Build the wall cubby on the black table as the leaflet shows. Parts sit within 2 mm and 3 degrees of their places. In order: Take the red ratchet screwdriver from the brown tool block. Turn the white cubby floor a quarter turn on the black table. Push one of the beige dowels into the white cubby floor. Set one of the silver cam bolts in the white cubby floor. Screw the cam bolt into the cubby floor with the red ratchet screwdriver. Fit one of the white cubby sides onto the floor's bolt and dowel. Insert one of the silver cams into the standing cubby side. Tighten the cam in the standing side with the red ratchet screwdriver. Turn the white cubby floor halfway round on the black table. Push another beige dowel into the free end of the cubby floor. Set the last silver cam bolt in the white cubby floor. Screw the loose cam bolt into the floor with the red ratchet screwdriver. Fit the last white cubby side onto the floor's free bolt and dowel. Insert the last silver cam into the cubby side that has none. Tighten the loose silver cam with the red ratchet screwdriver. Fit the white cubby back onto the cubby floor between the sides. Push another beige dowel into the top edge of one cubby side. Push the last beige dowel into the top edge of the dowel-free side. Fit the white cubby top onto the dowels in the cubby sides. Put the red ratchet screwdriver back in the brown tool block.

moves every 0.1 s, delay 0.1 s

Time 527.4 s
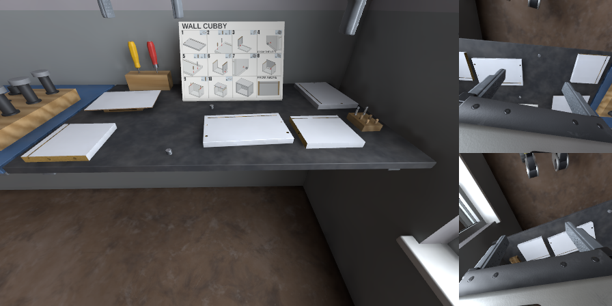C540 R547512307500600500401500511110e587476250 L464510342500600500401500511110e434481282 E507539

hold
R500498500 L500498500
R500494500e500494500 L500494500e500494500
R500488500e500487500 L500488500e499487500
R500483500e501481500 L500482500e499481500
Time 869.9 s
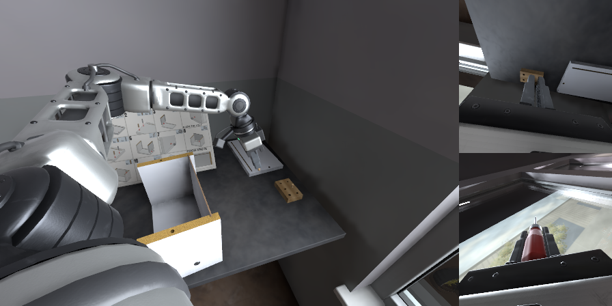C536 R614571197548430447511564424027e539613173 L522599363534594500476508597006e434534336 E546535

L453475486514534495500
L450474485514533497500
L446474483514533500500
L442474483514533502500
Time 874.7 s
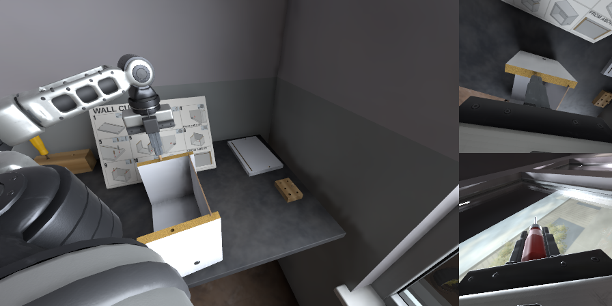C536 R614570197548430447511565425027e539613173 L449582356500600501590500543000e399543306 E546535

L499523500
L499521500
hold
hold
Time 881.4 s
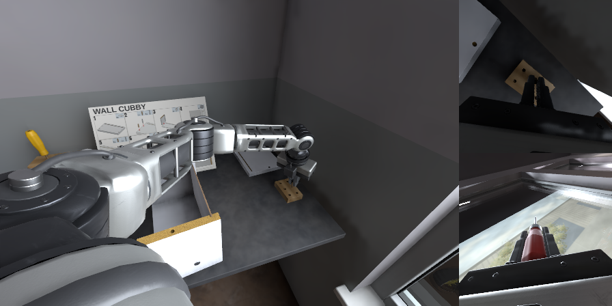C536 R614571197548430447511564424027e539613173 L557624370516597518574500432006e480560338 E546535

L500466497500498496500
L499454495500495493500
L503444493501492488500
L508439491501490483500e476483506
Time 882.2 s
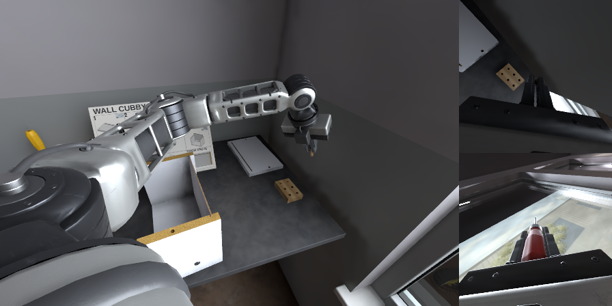C536 R614571197548430447511564424027e539613173 L562581364547584527579474444006e466549342 E546535

L503479494502500494500
hold
hold
hold
hold
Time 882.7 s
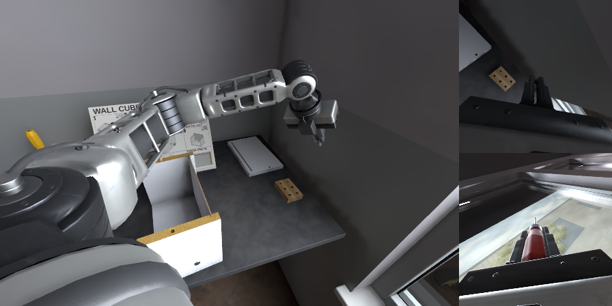C536 R614571197548430447511564424027e539613173 L563574362553580529577470444006e464547342 E546535

hold
B498500504
B491500515
B481499531
R499499500 L497498500 B471499547
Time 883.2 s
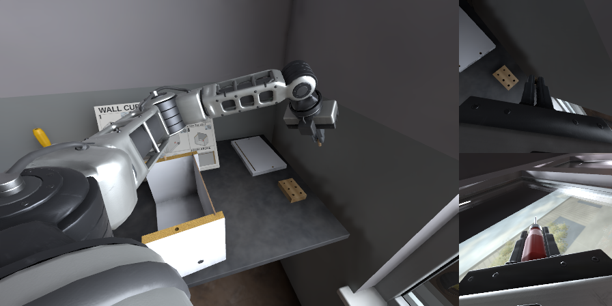C536 R614571197548430447511564424027e539613173 L563574362553580529577470444006e465547343 E545535

R499499500 B463498559
B458498567
L499500500 B457497571
R500500500 B458497570
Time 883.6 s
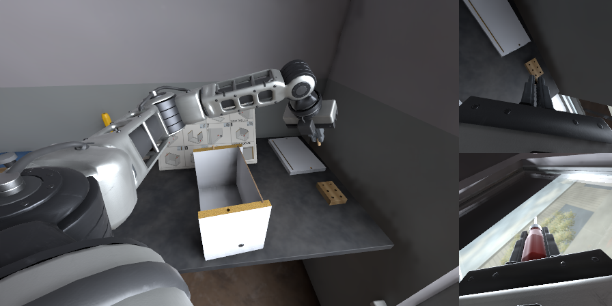C536 R614571198548430447511565424027e540613174 L563574362553580529577470444006e469547345 E546535

B461498564
L501500499 B466498555
B474499542
R501500499 B484499527
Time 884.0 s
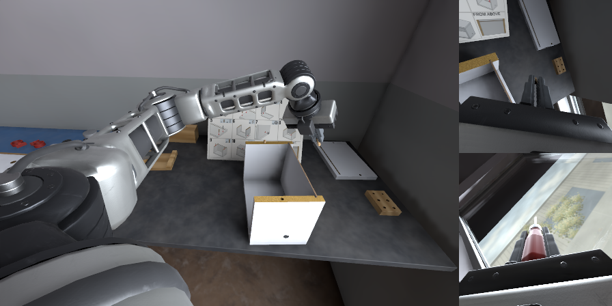C536 R614571198548430447511565424027e540613173 L563574363553580529577469444006e464547343 E546535

L503501500
R501500499
hold
L500500500
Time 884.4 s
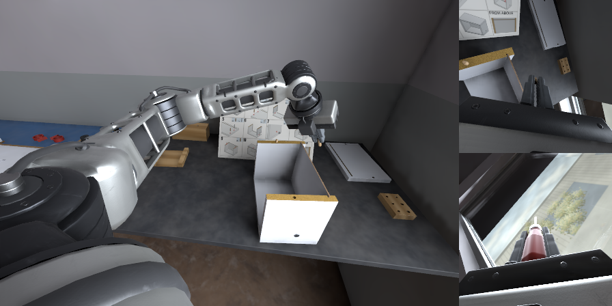C536 R614571197548430447511564424027e539613173 L563574362553580529577470444006e463547342 E546535

hold
hold
L499500497500501501500
L493500484501508504500
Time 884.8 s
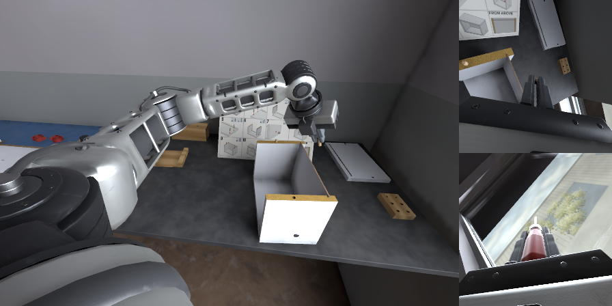C536 R614571197548430447511564424027e539613173 L563574362553580529577470444006e464547342 E546535

L486500469503517508500
L476502453505526514500
L468504441505532519500
L461506438504534521500
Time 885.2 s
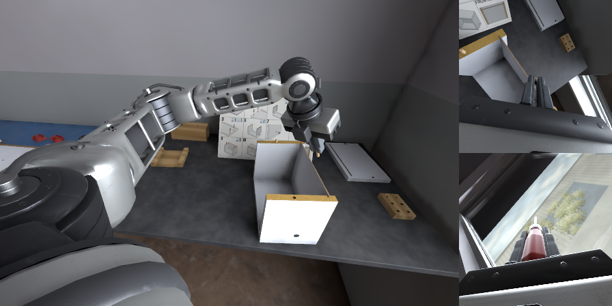C536 R614571197548430447511564424027e539613173 L556574347547586519561484423006e461546342 E546535

L458507442503533521500
L463507454501527518500
L472505467500519514500
L484503483500510508500
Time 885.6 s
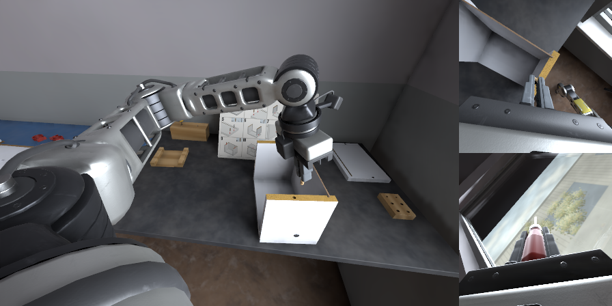C536 R614571197548430447511565424027e539613173 L540577325528596506525499403006e459543343 E546535

L494501494
hold
hold
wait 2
L501501500e500496500
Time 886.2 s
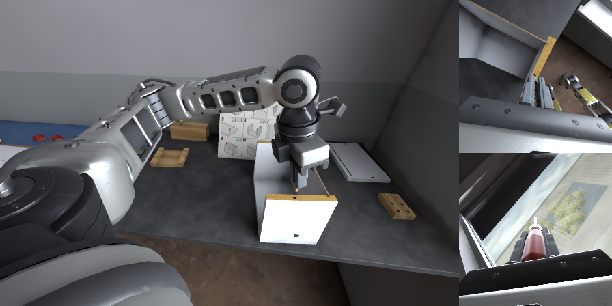C536 R614571197548430447511565424027e539613173 L538577322523597505520500402006e459543343 E546535

hold
L501500500
hold
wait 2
L500507500
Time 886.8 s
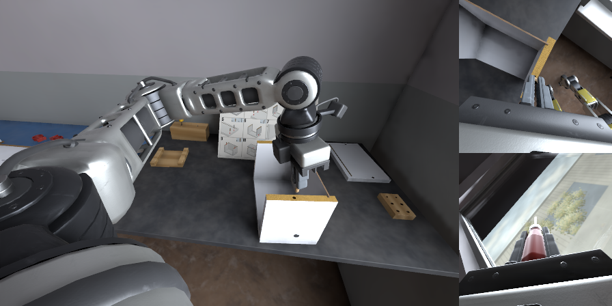C536 R614571197548430447511564424027e539613173 L538577322524597505520500402006e459542343 E546535

L500513500
L500513500
L500509500
L499506500
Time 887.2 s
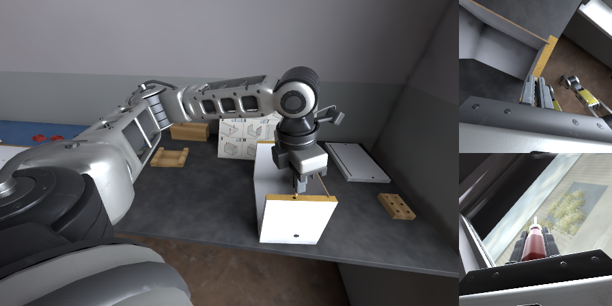C536 R614571197548430447511564424027e539613173 L538581322523597505520500402006e459544342 E546535

L499505500
L500505500
L500505500
hold
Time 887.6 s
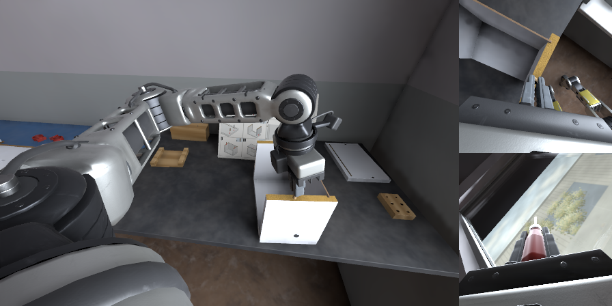C536 R614571197548430447511564424027e539613173 L538583322524597505520500402006e458545342 E546535

hold
hold
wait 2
L500501500500500500511
hold
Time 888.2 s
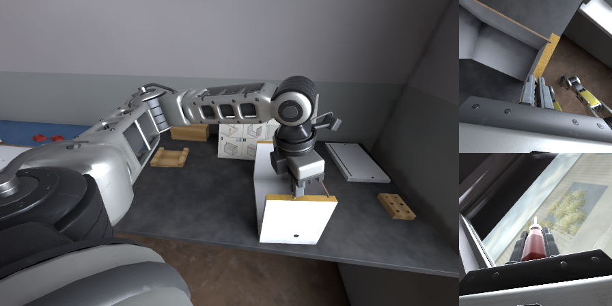C536 R614571197548430447511565424027e539613173 L538584322524597505520500402006e458545342 E546535

hold
hold
L500499500499500501500
L500496500498500507500
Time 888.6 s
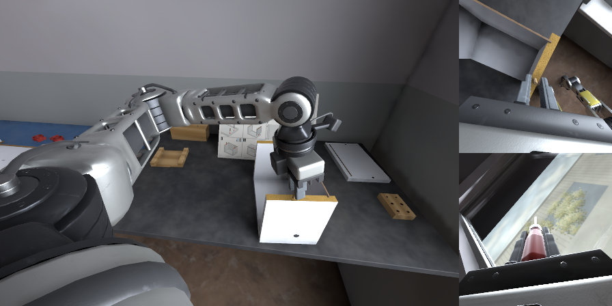C536 R614571197548430447511565424027e539613173 L538584322524597505520500402017e458545342 E546535

L500492500498500514500
L500491500497500517500
L499492499497500515500
L499495499498500509500
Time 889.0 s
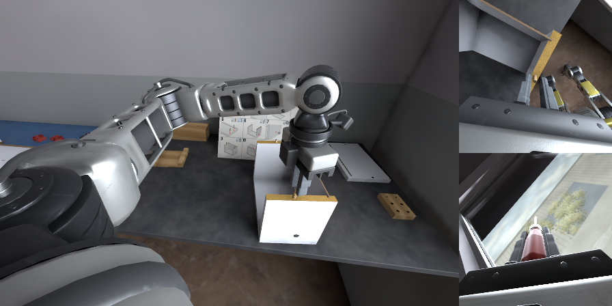C536 R614571197548430447511565424027e539613173 L538581322505600501520500402017e467543343 E546535

hold
hold
hold
L500500500501500500483
hold
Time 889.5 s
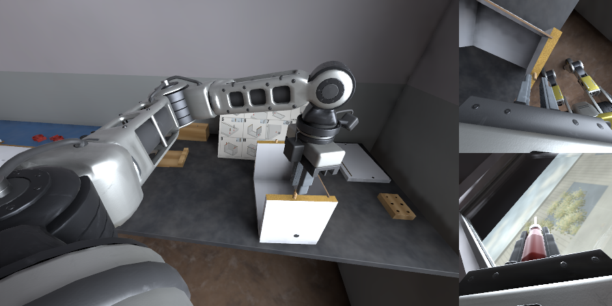C536 R614571197548430447511564424027e539613173 L538580321500600499520500402017e471542342 E546535

hold
hold
L500503501
L500510501
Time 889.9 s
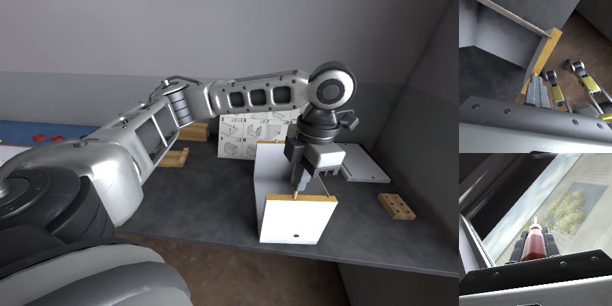C536 R614571197548430447511564424027e539613173 L538580321500600500520500402000e471541342 E546535

L500515500
L500516500
L499520500
L499523500
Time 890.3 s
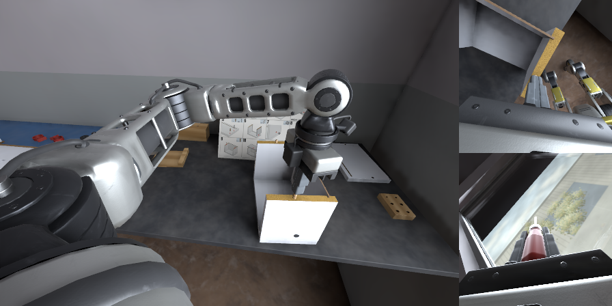C536 R614571197548430447512565425027e539613173 L538584322500600501520501402000e471543343 E546535

L499523499
L499521499
hold
hold
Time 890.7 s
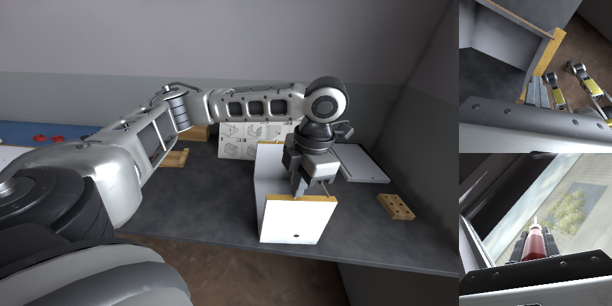C536 R614571197548430447512565425027e540613174 L538586322501600501520501402000e470544343 E546535

hold
L500522500
L500524500
L500524500498500501500
hold
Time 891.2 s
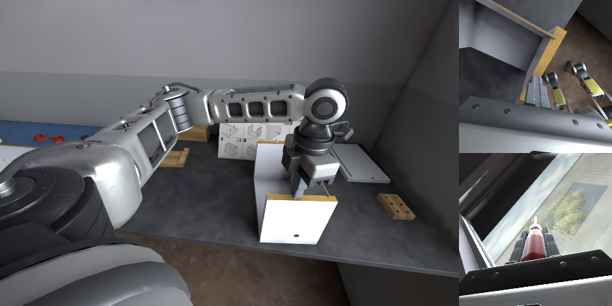C536 R614571197548430447512565425027e540613174 L538586322501600502520501402000e470545343 E546535

hold
hold
R490487516493501498500 L501515500
R478474530487501496500 L500506500
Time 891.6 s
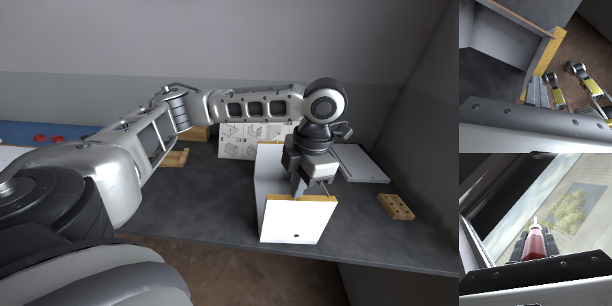C536 R614571197548430447512565425027e540613174 L538586322501600501520501402000e470545343 E546535

R467463541481502495500 L500493500
R462458545478502494500 L500480500
R464462541480502494500 L500470499e503483501
R472471532485501495500e499499499 L500472500e502479500
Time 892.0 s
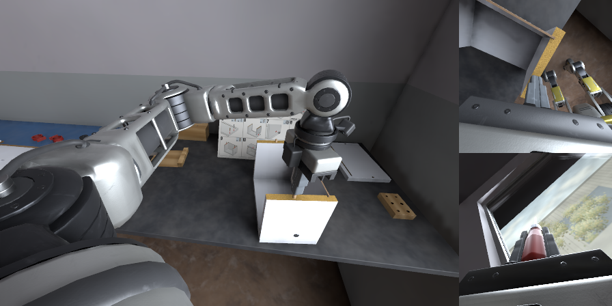C536 R601557212542416465513544411027e538612172 L538582322500600500520500402000e470543342 E546535

R484484519491501497500e498500501 L501483500e501485500
hold
L500500500
hold
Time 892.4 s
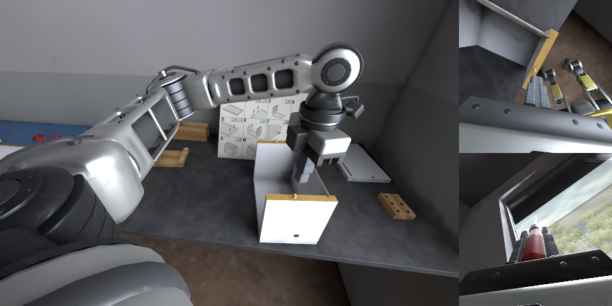C536 R593549220537410476513530406027e537612173 L538574321500600500520500402000e471537342 E546535

R500500500
hold
R501500500
R501500501
R501500501
hold
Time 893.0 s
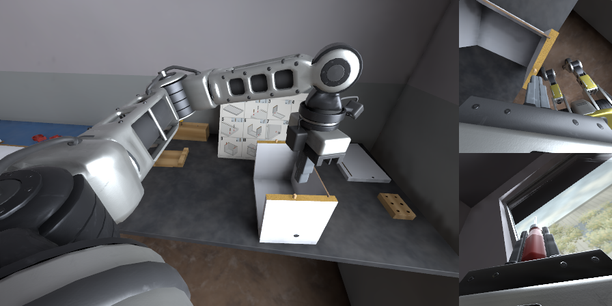C536 R594549221537410477513530406027e537612173 L538574322500600500520500402000e471537342 E546535

hold
hold
R500495500e500495499 L500495500e500495500
R500487500e500487499 L500488500e500488500
R500483499e500482500 L500483500e500482500
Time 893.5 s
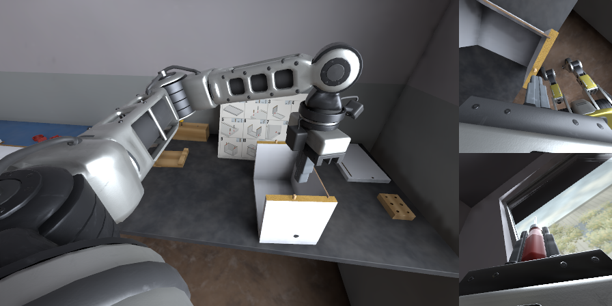C536 R594548221537410477513530406027e537613173 L538574322500600500520500402000e471538342 E546535

R500485500e499484500 L500485500e500484500
R500492500e499491500 L500492500
hold
hold
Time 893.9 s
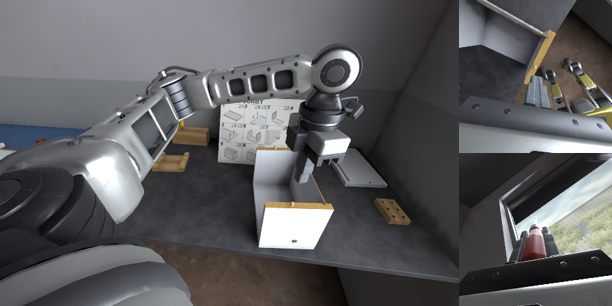C536 R594549221537410477514530406027e537612173 L538574322500600500520500402000e471537342 E546535

hold
hold
B503500501
B511500503
B524500508
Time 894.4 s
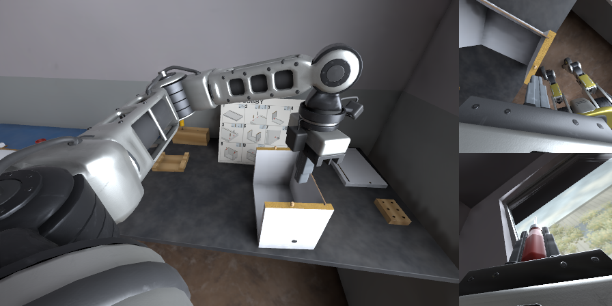C536 R594549221537410477513530406027e537612173 L538574322500600500520500402000e471537342 E546535

B538500513
B549501517
B557501519
B561501521
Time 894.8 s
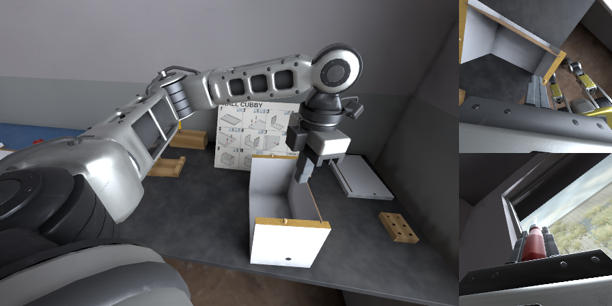C536 R594549221537410477514530406027e534612171 L538574322500600500520500402000e470537341 E546535

B562501521
L499500500 B559501520
B552501517
B541501514
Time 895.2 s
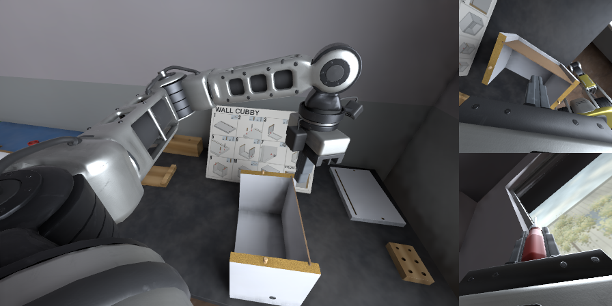C536 R594549221537410477513530406027e534612170 L538574321500600500520500402000e469537340 E546535

L500499499 B529501510
B515500506
B504500498
B499500486
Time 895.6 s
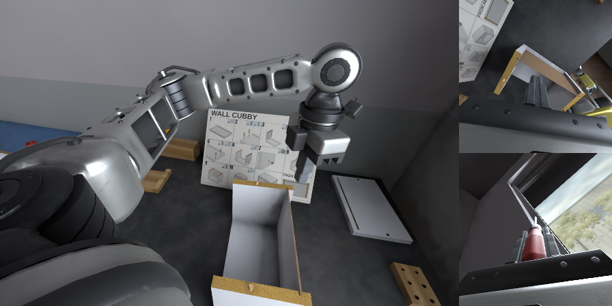C536 R594549221537410477513530406027e537612172 L538574321500600499520499402000e470537342 E546535

B499500473
L501501500 B500500460
R501500500 B501500448
R500500499 L501500499500501500500 B501500438
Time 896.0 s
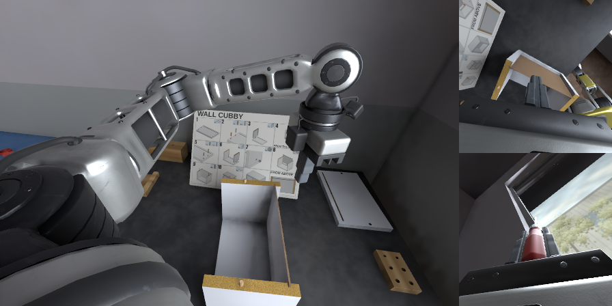C536 R594549221537410477513530406027e538612174 L538574321500600500520500402000e469537342 E546535

R500500499 B501500431
B501500426
B501500424
B501500423
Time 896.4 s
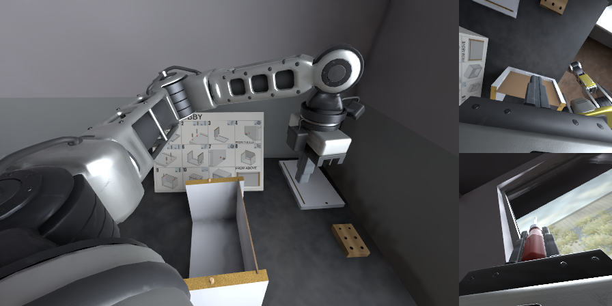C536 R594549220537410477514530406027e537612173 L538574321500600500519500402000e471537342 E546535

B501500425
B501500430
B501500438
B500500447
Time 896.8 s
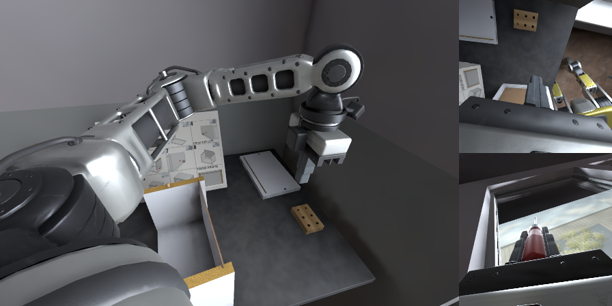C536 R594549220537410477514530406027e538612174 L538574321500600500519500402000e468537342 E546535

B500500458
L499500500 B500500471
B500500485
R500499501 L499500501
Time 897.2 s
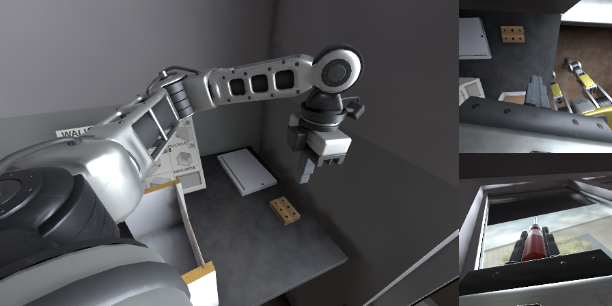C536 R594549220537410477514530406027e537612173 L538574321500600500519500402000e470537342 E546535

hold
R500500501
hold
hold
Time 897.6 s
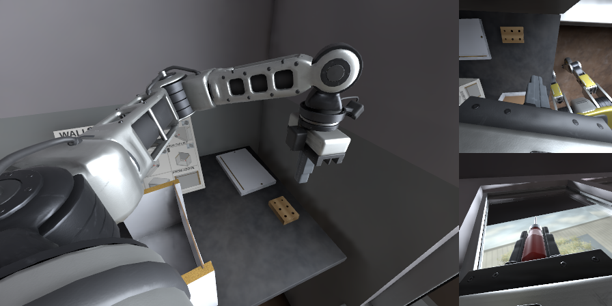C536 R594549221537410477513530406027e537612173 L538574322500600500519500402000e471537342 E546535

hold
L498501513498492502500
L495503527497482504540
L491505541496473507540e492492500
Re500500500 L488507548495466510540e493491500
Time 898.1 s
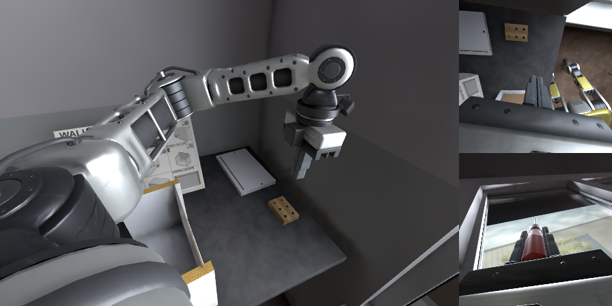C536 R594549221537410477513530406027e537612173 L537575327497600497531498405015e470538343 E546535

L486508551496463511540e497494500
L484512550498463512540e503495500
L481517550501463513529e503496499
L480520550504464513500
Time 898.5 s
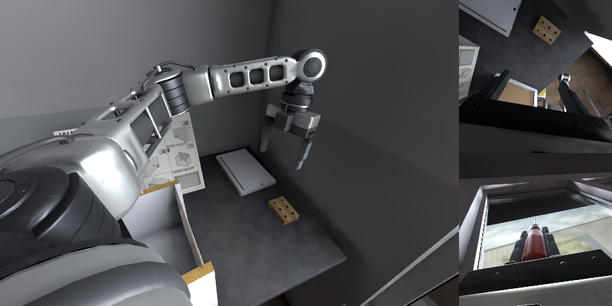C536 R594549221537410477513530406027e537612173 L531579348486598486574501433095e468535342 E546535

L479526549508469510500
L479532548511474507500
L480539548515480502500
L483543548518486498500
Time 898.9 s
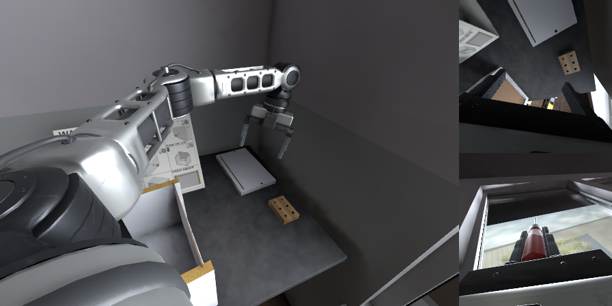C536 R594548221537410477514530406027e537612173 L522589368478597486595518475109e470536342 E546535

L487546548519492494500
L491548548519497490500
L495548548519500488500
L498546546518502488500
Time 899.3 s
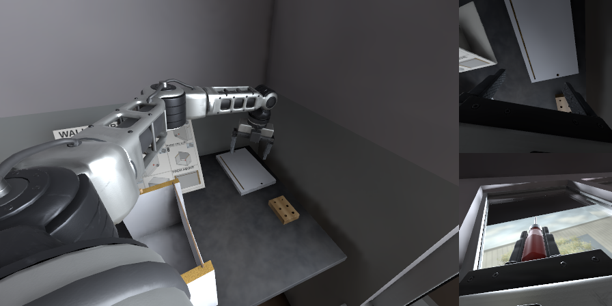C536 R594548221537410477513530406027e537612173 L515607389486599509599515494109e465544343 E546535

L501538537514503489500
L502529528510503491500
L502515515506502495500
L502506505
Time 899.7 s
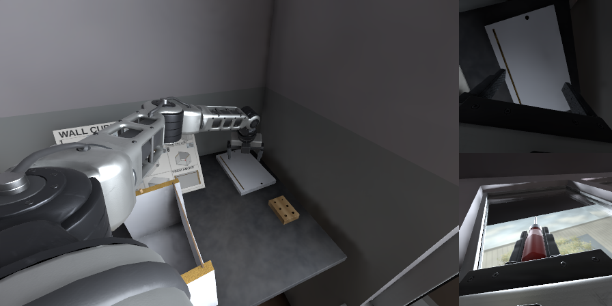C536 R594548221537410477514530406027e537612173 L514624405500596528600502494109e463552342 E546535

L502500500
hold
hold
hold
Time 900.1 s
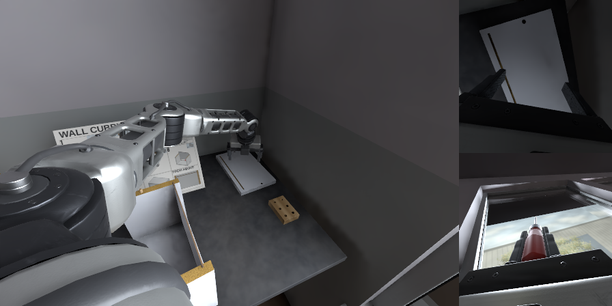C536 R594548221537410477513530406027e537612173 L515625406502595531600500493109e463553342 E546535

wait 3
L499514500
L499526500
L499527500
L500519500
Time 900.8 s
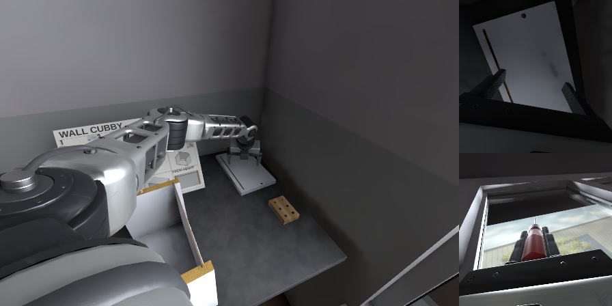C536 R594548221537410477513530406027e537612173 L514632406502595530600501493109e464555341 E546535

L498516498501501499500
L496516494500503500500e496503498
L490517484499507500500e481499500
L483517473498511500500
